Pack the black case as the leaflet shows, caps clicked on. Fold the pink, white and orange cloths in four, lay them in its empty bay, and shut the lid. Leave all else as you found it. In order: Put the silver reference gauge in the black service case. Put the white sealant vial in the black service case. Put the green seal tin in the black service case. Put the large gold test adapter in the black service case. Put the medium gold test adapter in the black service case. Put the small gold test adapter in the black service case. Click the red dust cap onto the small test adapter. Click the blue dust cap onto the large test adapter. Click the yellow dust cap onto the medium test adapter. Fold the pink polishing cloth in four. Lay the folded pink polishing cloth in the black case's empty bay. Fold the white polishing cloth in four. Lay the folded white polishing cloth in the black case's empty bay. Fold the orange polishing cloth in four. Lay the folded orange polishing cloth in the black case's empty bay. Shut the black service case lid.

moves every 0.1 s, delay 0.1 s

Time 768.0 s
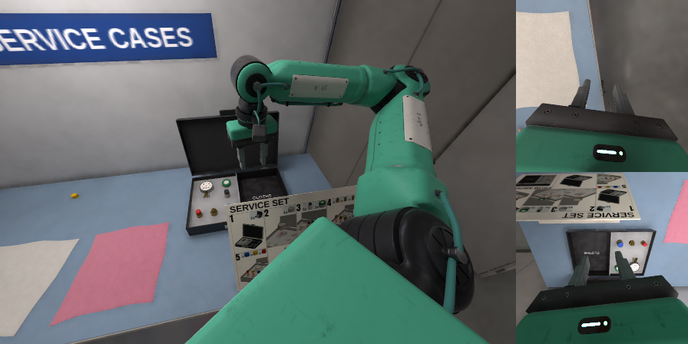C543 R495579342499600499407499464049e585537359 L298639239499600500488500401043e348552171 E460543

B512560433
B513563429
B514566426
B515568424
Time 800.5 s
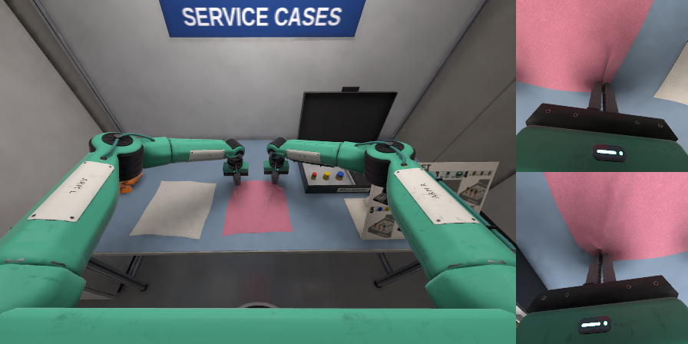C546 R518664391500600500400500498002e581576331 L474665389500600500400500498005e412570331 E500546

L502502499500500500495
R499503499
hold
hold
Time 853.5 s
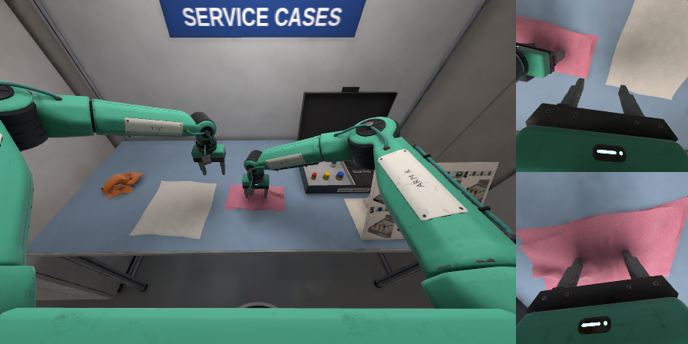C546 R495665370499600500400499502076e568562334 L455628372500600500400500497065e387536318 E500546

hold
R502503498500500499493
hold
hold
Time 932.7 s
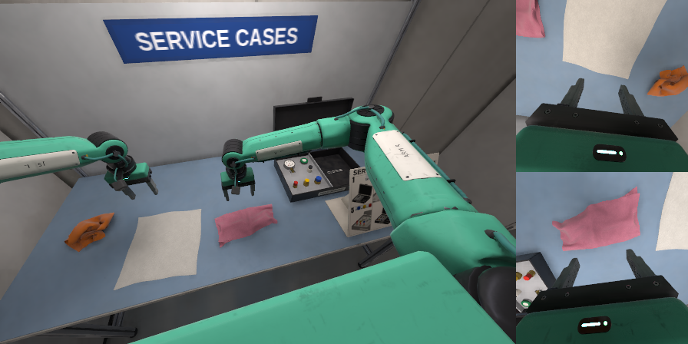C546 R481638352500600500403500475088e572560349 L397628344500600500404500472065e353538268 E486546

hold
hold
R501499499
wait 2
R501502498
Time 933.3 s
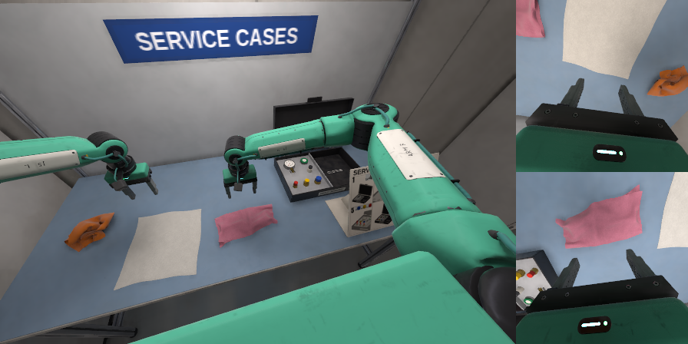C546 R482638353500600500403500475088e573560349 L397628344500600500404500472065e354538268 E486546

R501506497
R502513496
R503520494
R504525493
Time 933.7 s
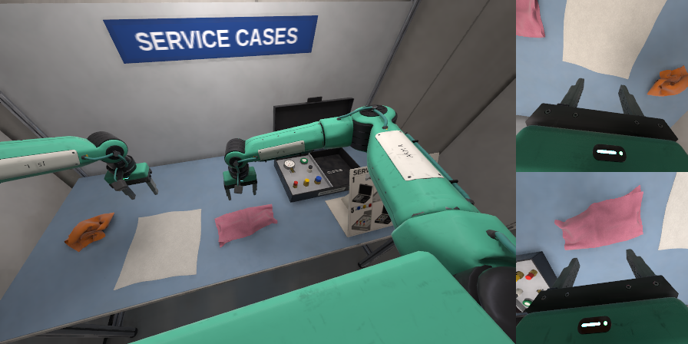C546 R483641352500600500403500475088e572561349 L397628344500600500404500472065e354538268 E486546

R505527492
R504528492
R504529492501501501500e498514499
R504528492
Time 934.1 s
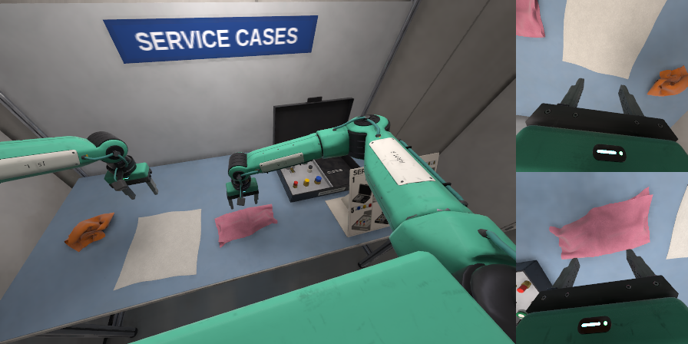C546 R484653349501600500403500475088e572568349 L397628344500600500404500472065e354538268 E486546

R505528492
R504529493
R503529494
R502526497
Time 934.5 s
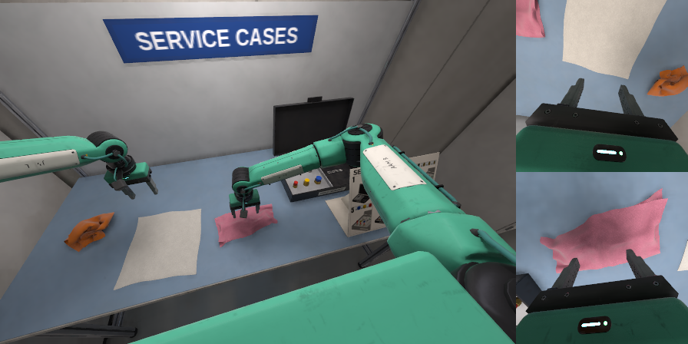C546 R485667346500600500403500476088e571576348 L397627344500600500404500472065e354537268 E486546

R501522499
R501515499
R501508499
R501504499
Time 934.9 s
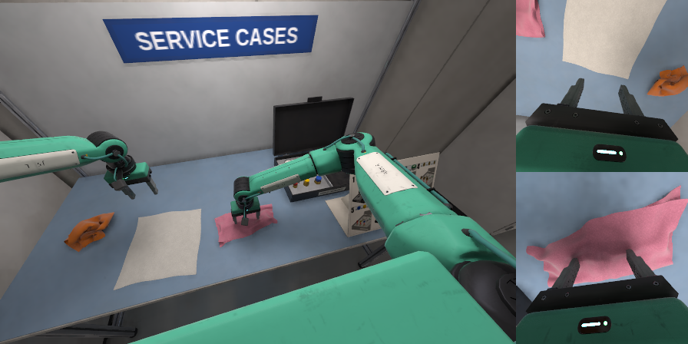C546 R486676346500600500403500476088e570581347 L397627344500600500404500472065e354537268 E486546

R501501499
hold
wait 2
R501500499
R501501499
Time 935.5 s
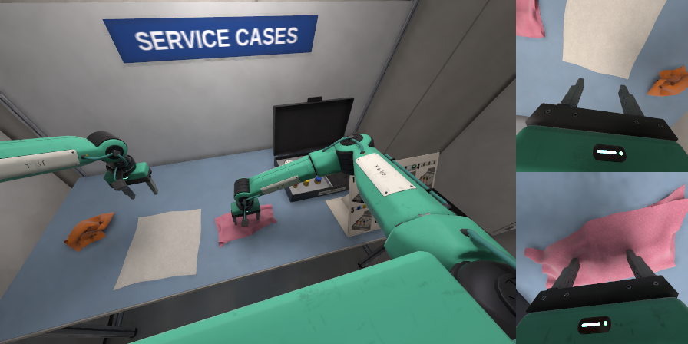C546 R486677346500600500403500476088e570581347 L397627344500600500404500472065e354538268 E486546

R501502499
R501502499
R501502499
R501502500500500500503
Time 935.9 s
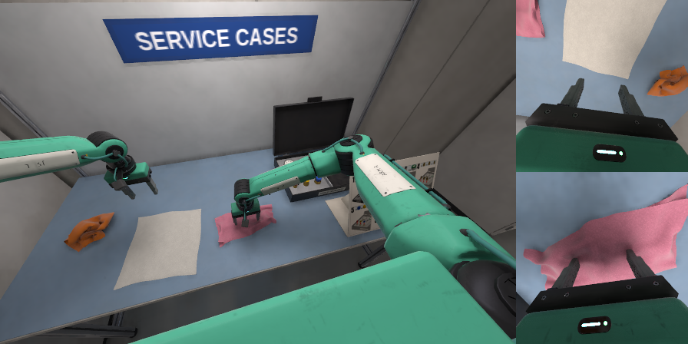C546 R486678346500600500403500476088e569582347 L397627344500600500404500472065e354538268 E486546

R501502500500500500503
R501502499500500500490
R501501499500500500490
R501501499
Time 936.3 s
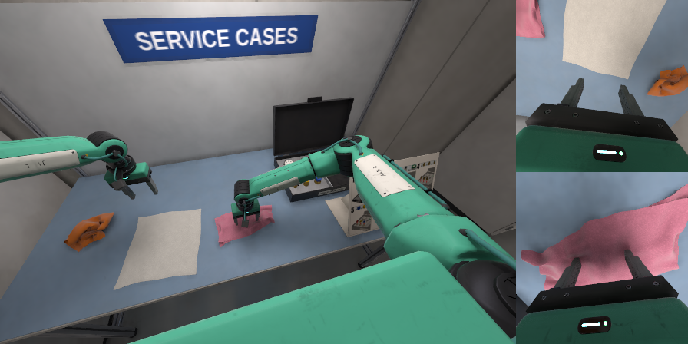C546 R486679346500600500403500476081e569582347 L397627344500600500404500472065e354538268 E486546

hold
R501502499500500501494
L501499499
hold
hold
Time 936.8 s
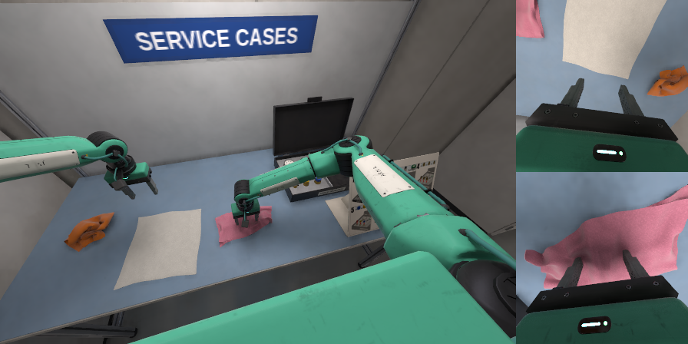C546 R486679346500600500403500476076e569582347 L397627344500600500404500472065e354538268 E486546

R501502499500500500492
hold
R501502499500500501494
hold
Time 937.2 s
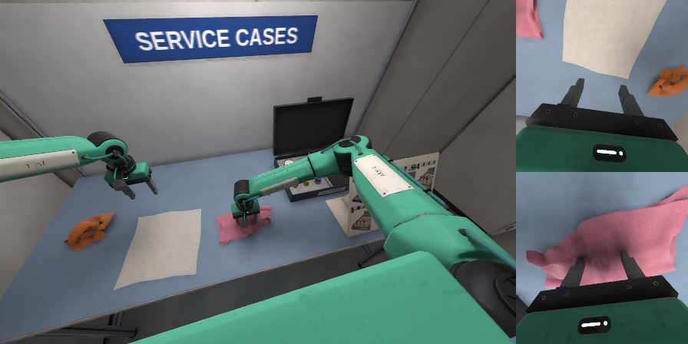C546 R485679346500600500403500476062e569582347 L396628344500600500404500472065e354538268 E486546

R501503498500500500492
hold
R501502499500500500493
hold
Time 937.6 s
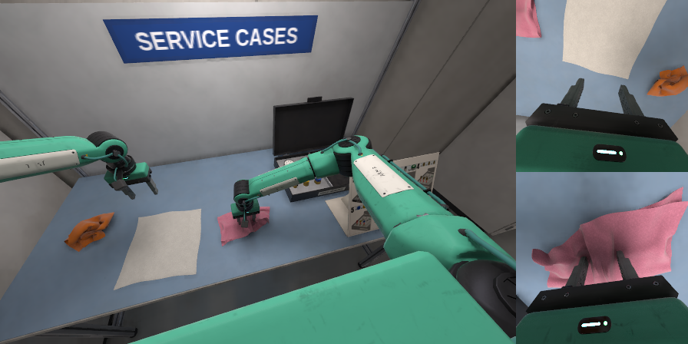C546 R485679346500600501403500476047e569582347 L396627344500600500404500472065e354538268 E486546

R502502499500500501493
hold
R501502499500500500493
hold
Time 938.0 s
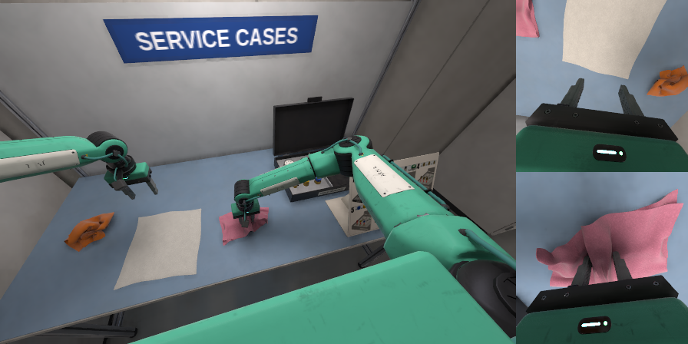C546 R486679346500600500403500475040e569582347 L396627344500600500404500472065e354538268 E486546

R501502498500500500493
hold
R501503499500500501493
hold
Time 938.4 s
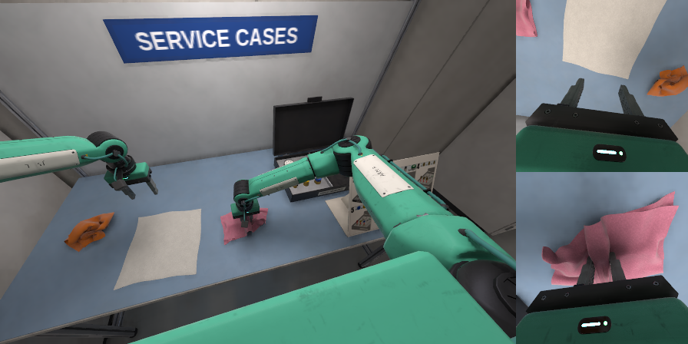C546 R485679346500600501403500475020e569582347 L396627344500600500404500472065e354538268 E486546

R502502499500500500492
hold
R501502499500500501495
hold
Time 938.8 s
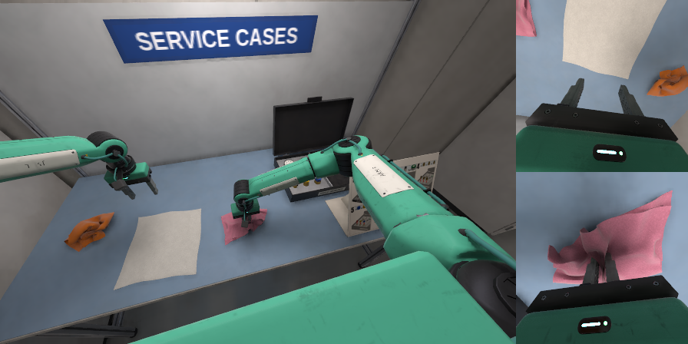C546 R485679346500600500403500475007e569582347 L396627344500600500404500472065e354538268 E486546

hold
hold
R502503498
hold
hold
hold
R502502499
hold
hold
R502503499
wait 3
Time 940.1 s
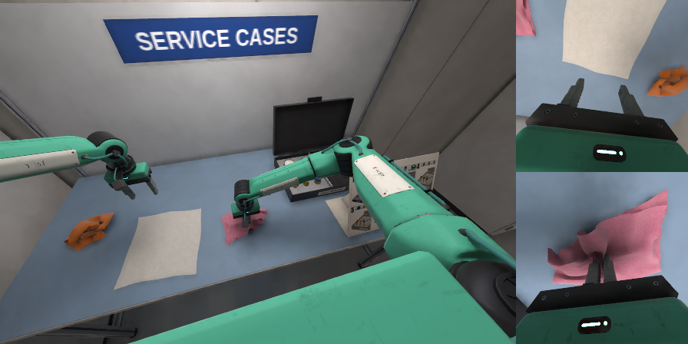C546 R485679346499600501403499475007e569582347 L396627344500600500404500472065e354538268 E486546

R502502498
hold
R502503499
hold
hold
R502502499
hold
hold
R502503499
hold
hold
R502502499
hold
hold
R502503499
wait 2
R502502499
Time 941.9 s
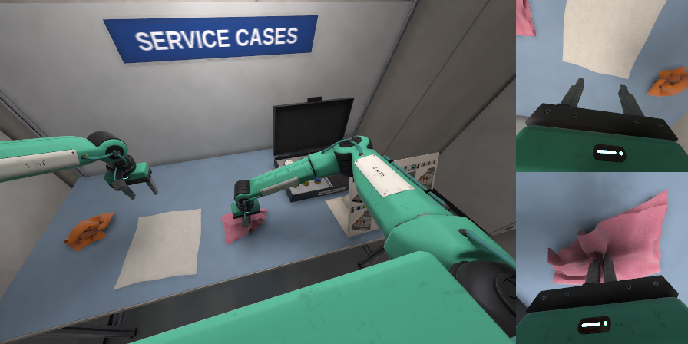C546 R485679346499600500403499475007e569582347 L396627344500600500404500472065e354538268 E486546

hold
hold
R502503499
hold
hold
R502502499
hold
hold
R502503499
hold
R502502499
hold
hold
R502503499
hold
hold
R502502499
hold
hold
R502503499
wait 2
R502502499
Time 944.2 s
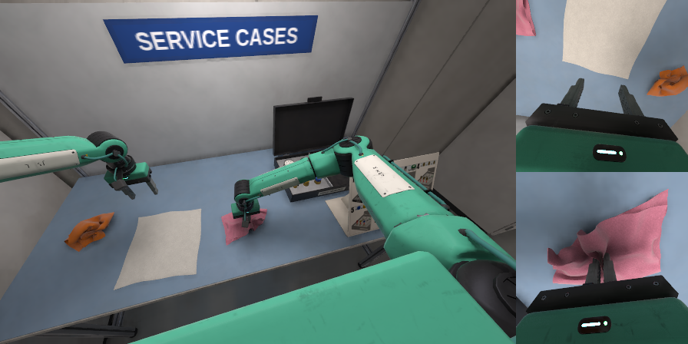C546 R485679346499600500403499475007e569582347 L396627344500600500404500472065e354538268 E486546

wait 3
R502499499
R502495499
R501488499500500500495
R501481499
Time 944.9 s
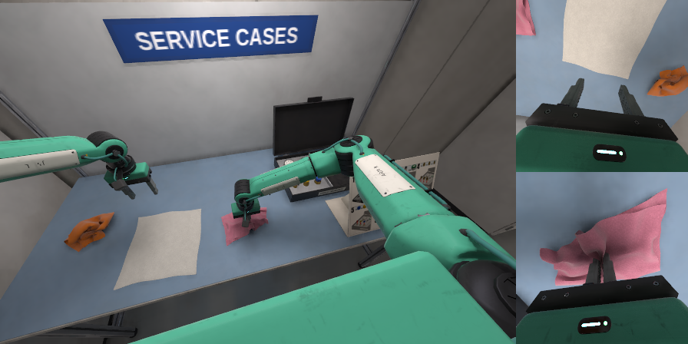C546 R486678346499600500403500475006e570582347 L397627344500600500404500472065e354537268 E486546

R501475499
R501472499500500499500
R501471500
R500471501
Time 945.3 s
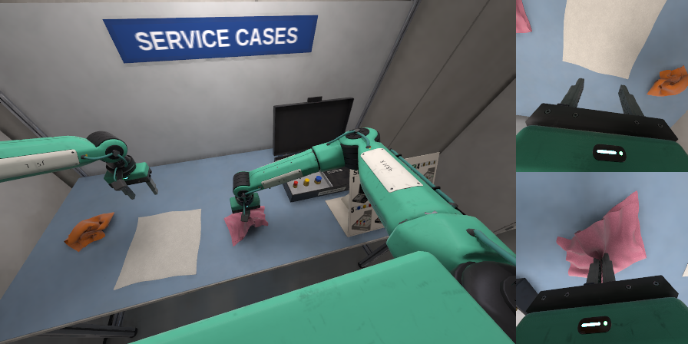C546 R486667346500600500403500475004e571576348 L397627344500600500404500472065e353537268 E486546

R500471502
R501472502
R500472502
R500472503
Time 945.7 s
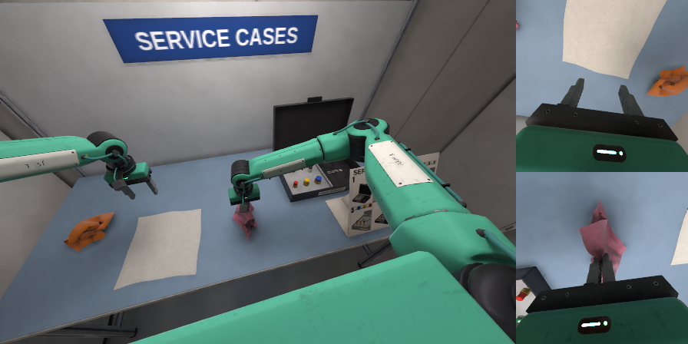C546 R486655347500600500403500475004e573570348 L397627344500600500404500472065e354537268 E486546

R499472504499501500500
R499472504
R500472505500500500500
R500472504e500482501
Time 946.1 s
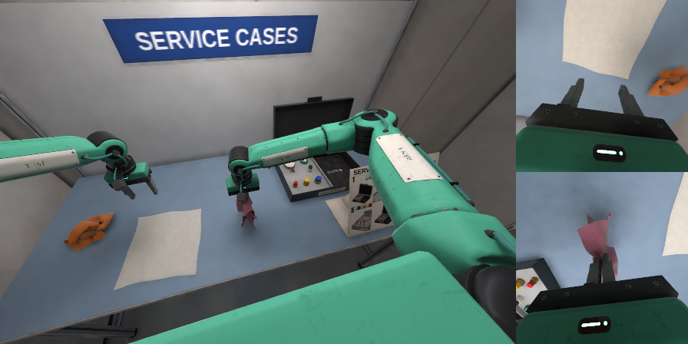C546 R485642349500600500403500476004e575563349 L397627344500600500404500472065e354537268 E486546

R500475503e500484500 Le503497504
R499478503
R500484502
R501491500
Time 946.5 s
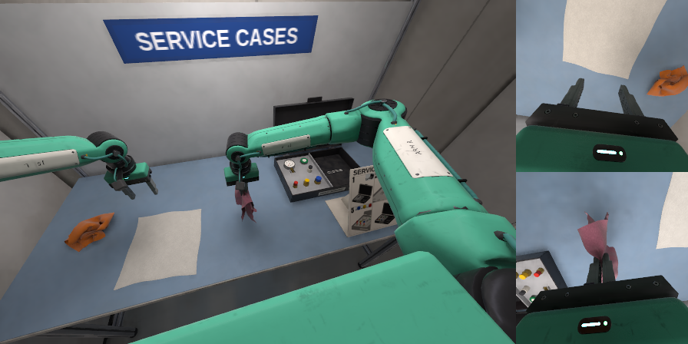C546 R484632351500600500403500476004e575556349 L396628344500600500404500472065e354537268 E486546

R501496500
hold
R501499499
hold
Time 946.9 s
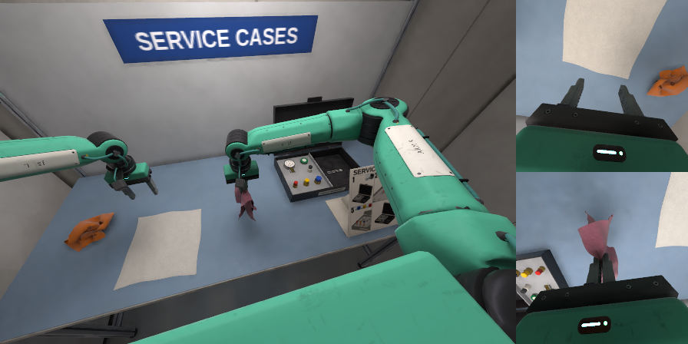C546 R484631351500600500403500476004e575556349 L397628344500600500404500472065e354537268 E486546

hold
hold
hold
hold
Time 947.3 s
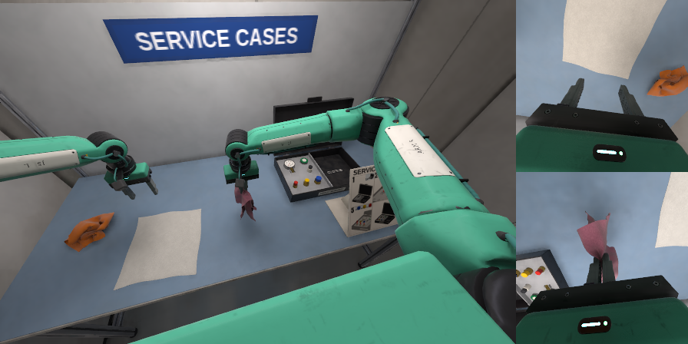C546 R484631351500600500403500476004e575556349 L397628344500600500404500472065e354537268 E486546

hold
hold
hold
hold
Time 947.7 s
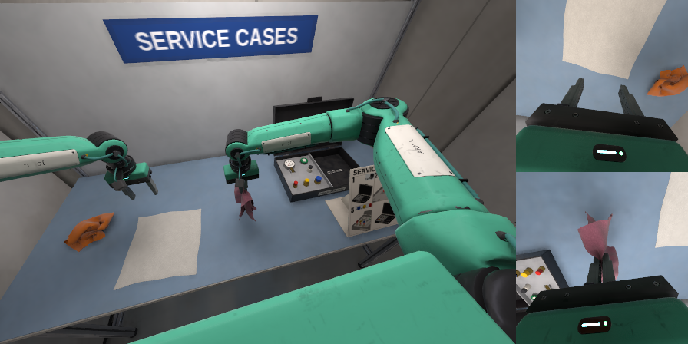C546 R484631351500600500403500476004e575556349 L397628344500600500404500472065e354537268 E486546

hold
hold
hold
hold
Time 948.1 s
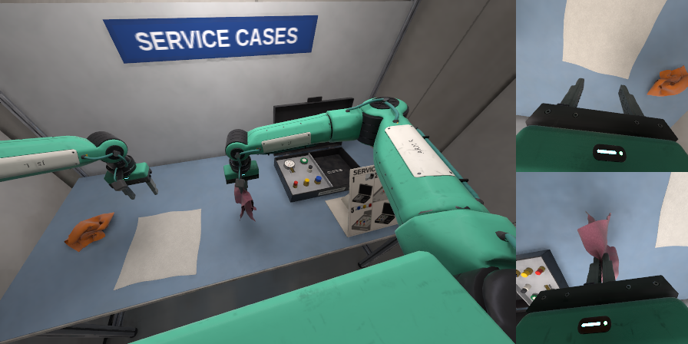C546 R484631351500600500403500476004e575556349 L397628344500600500404500472065e354537268 E486546

hold
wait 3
B500499500
B500494502
B500485505
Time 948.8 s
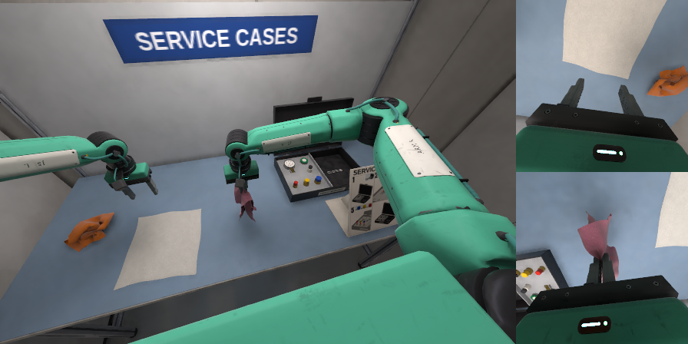C546 R484631351501600500403500476004e575556349 L397628344500600500404500472065e354537268 E486546

B501476508
B501468511
B501460514
B502453516
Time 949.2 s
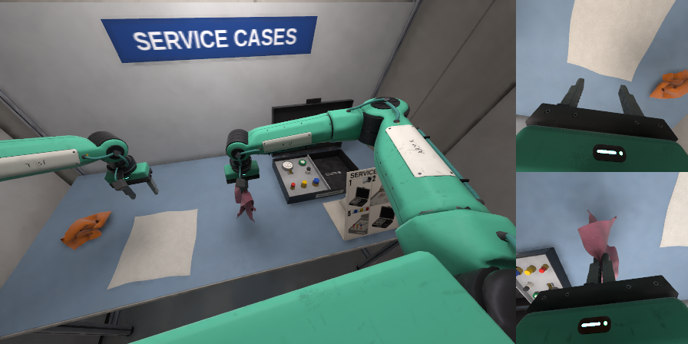C546 R485631351501600500403500476004e578556350 L397628344500600500404500472065e357536269 E486546

B502447518
B502442520
B502438521
B503435522
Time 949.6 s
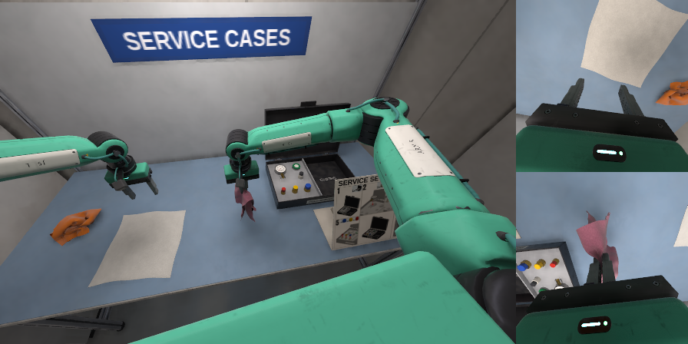C546 R485631351501600500403501476004e578556350 L397628344500600500404500472065e357537268 E486546

B503432523
B503431524
B503431524
B503432523
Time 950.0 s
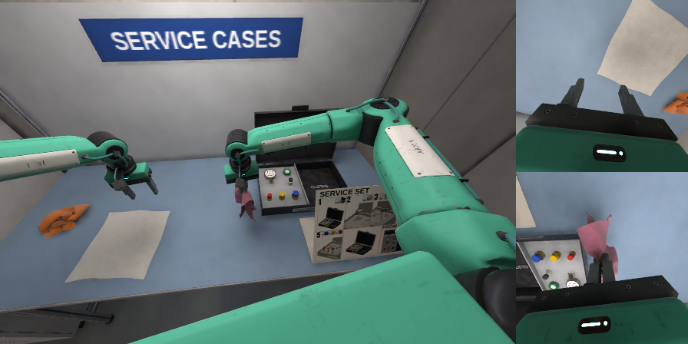C546 R484631351500600500403500476004e575556349 L397628344500600500404500472065e354537268 E486546

B502435522
B502439521
B502443520
B502448518
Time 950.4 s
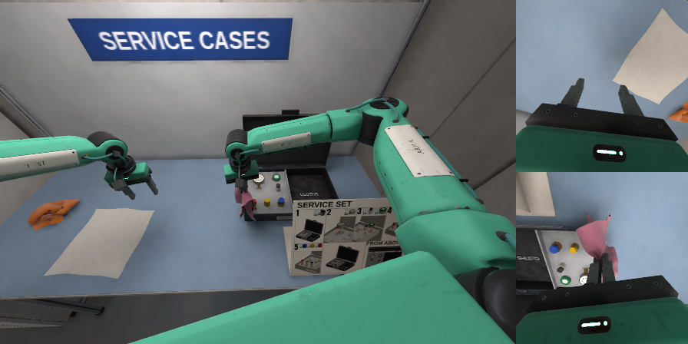C546 R484631351500600500403500476004e575556349 L396628344500600500404500472065e353537268 E486546

B502455515
B501462513
B501470510
B501478508
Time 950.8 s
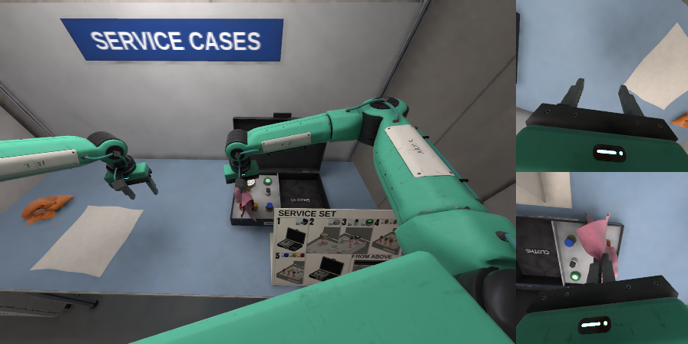C546 R484631351500600500403500476004e575556349 L396628344500600500404500472065e354537268 E486546

B500486505
hold
hold
hold
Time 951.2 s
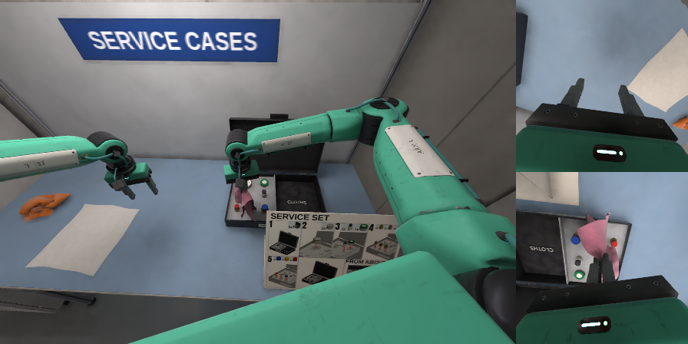C546 R484631351500600500403500476004e575556349 L396627344500600500404500472065e353537268 E486546

hold
hold
hold
hold
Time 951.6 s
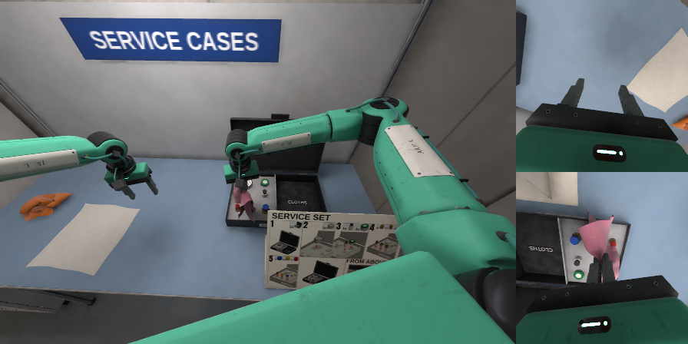C546 R484631351501600500403500476004e575556349 L397628344500600500404500472065e354537268 E486546

hold
hold
hold
hold
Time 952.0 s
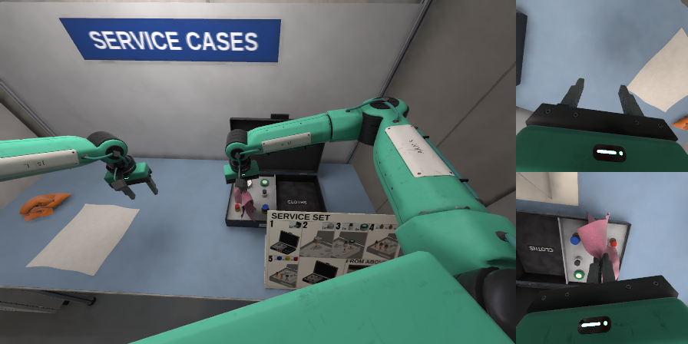C546 R484631351500600500403500476004e575556349 L397628344500600500404500472065e354537268 E486546

hold
hold
hold
hold
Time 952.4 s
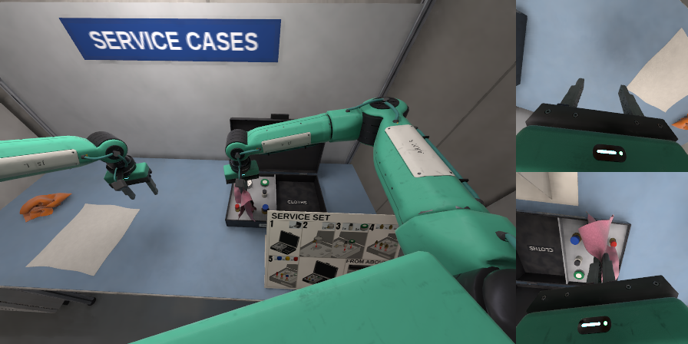C546 R484631351500600500403500476004e575556349 L397628344500600500404500472065e354537268 E486546

hold
hold
hold
R501499502
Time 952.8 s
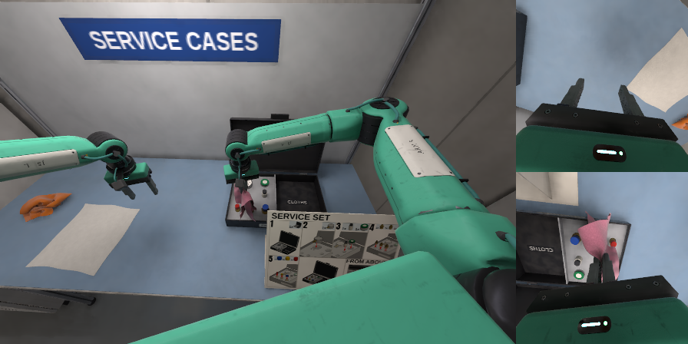C546 R484631351500600500403500476004e575556349 L397628344500600500404500472065e354537268 E486546

R501499505500501501500
R501499510500503503500
R501499515500503504500
R501498519500504504500
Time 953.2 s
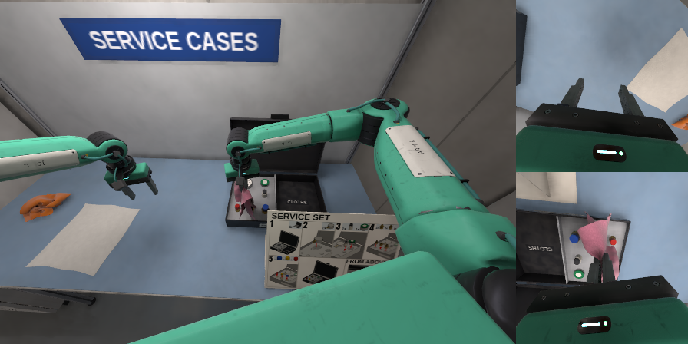C546 R484631355498600500402498479004e577557349 L397628344500600500404500472065e354537268 E486546

R501498522500505504500
R500498523499505505500
R500498523499505505500
R502499522500505505500
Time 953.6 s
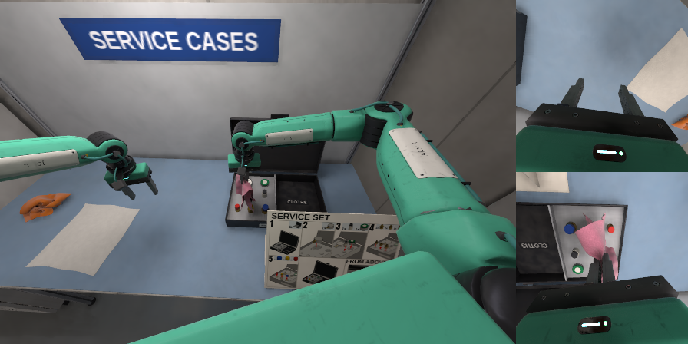C546 R484630363492600499401492485004e579558348 L397628344500600500404500472065e354537268 E486546

R504500521500505505500
R508502520500505507500
R511504519500505508500
R513505517500505509500
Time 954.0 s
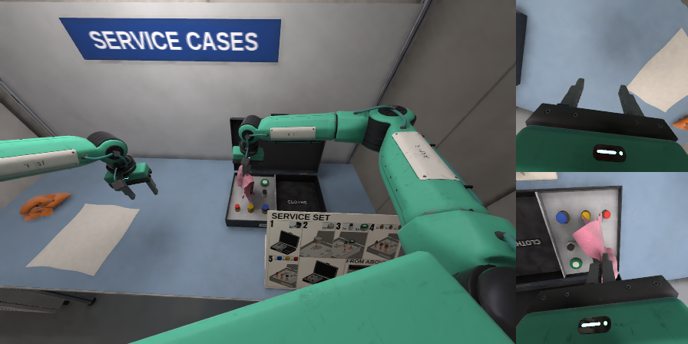C546 R486631374482598499402482493004e585562347 L397628344500600500404500472065e354537268 E486546

R515505514500505509500
R517506512500504509500
R518507509500504509500
R519507506501503509500
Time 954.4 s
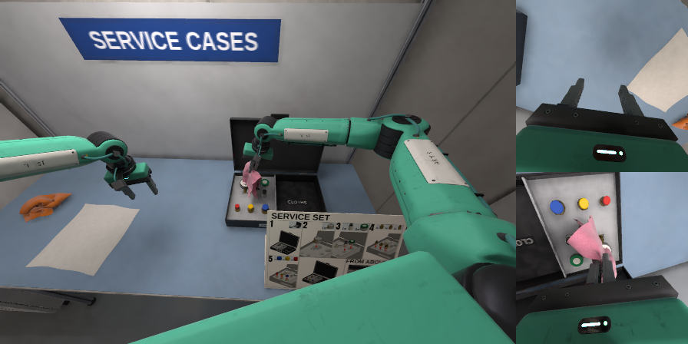C546 R492634381470595500405470500004e595566343 L396628344500600500404500472065e354537268 E486546

R519507504500502508500
R520507502500501508500e520507490
R521507500500500508500
R521506498500500507500
